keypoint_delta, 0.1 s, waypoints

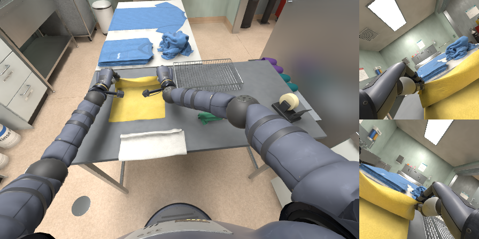R -106 518 656, -22 70 68, -12 -71 70, 0, tips 15 43 124, 22 50 126, 5 49 126, -13 47 122, -27 49 110. L -327 517 638, 6 70 71, 5 71 -70, 0, tips 16 -41 126, 22 -54 127, 4 -48 125, -13 -47 122, -28 -49 110. Base. Head -6 54. Camera 1441, 0 81 58, 100 0 0

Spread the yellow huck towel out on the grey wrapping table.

R501515482501504495501505496t504531484i497482492m500491494r500501500l500501500 L500514485502507491502509493t504461480i497525488m501509495r500500500l500499500 B500500500 E499500
